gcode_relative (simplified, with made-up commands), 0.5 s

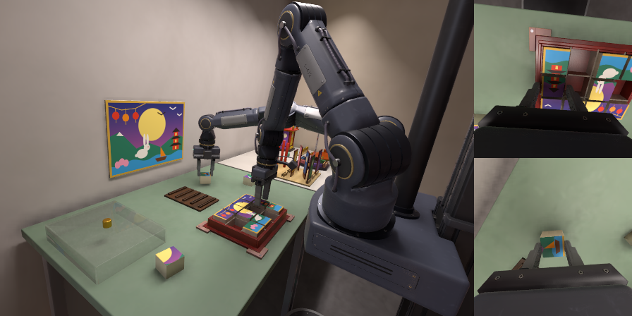R 668 -16 49, 0 0 -100, -64 -76 0, 45. L 352 38 56, 0 0 -100, -7 100 0, 53. Base. Camera 27 704 404, 53 -80 -27, -81 -58 10

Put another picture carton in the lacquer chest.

T1 G91 G1 X-74.7 Y19.5 Z56.4 A0.2 B0.0 C-9.0 S42.9
T2 G91 G1 X3.5 Y62.5 Z30.9 A-0.1 B0.1 C-2.0 S53.4
